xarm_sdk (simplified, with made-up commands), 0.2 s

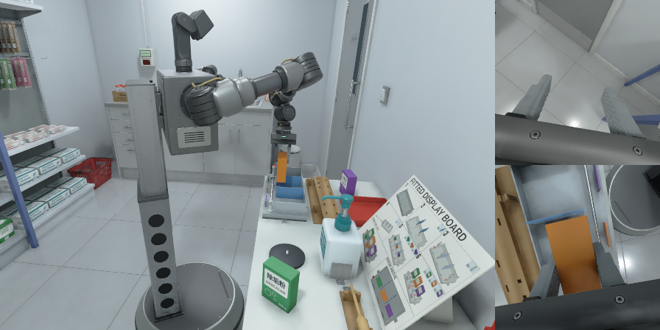R 445 -90 159, -11 -23 -97, -89 45 0, 40. L 472 550 289, 70 0 -72, 0 -100 0, 65. Base. Camera -106 -1115 607, 32 87 -38, 94 -35 1
right.set_servo_cartesian([445.2, -89.7, 159.3, -179.9, -14.8, -117.0])
right.set_gripper_position(305)
left.set_servo_cartesian([472.2, 550.2, 288.5, -179.7, -44.1, -0.1])
left.set_gripper_position(503)
base.move(0.0, 0.0, 0.0)

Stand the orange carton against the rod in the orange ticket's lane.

right.set_servo_cartesian([444.7, -89.7, 134.6, -180.1, -15.0, -116.9])
right.set_gripper_position(287)
left.set_servo_cartesian([471.9, 549.8, 288.8, -179.7, -44.1, -0.2])
